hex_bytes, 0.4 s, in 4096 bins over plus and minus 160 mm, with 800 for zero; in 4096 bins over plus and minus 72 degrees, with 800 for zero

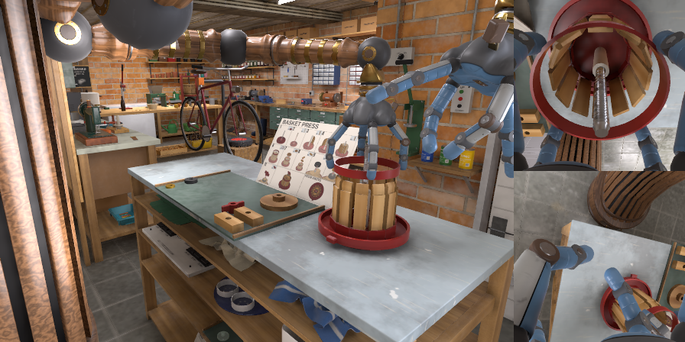R 297 111 539, -45 89 -7, -14 1 99, 27, tips 0 -24 179, 146 0 158, 0 23 179, -146 0 157. L 294 232 900, 0 100 0, 99 0 -15, 167, tips 0 94 179, 93 -1 179, 0 -93 180, -94 -1 180. Base. Camera 439, 0 27 96, 100 2 0

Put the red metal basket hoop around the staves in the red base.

800800800800800800DCD8008008008008008008008008008008008007FA7FD83080080080037F800800800800800800800800800800800800800800800
